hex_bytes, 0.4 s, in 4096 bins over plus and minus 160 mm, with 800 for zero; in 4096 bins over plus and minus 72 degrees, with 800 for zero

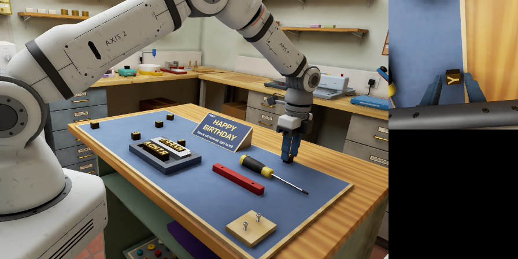R 297 324 734, 0 100 0, 75 0 66, 40. Base. Camera 360, 2 33 94, 100 -5 0

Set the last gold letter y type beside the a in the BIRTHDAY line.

800800814800800800CF8800800800
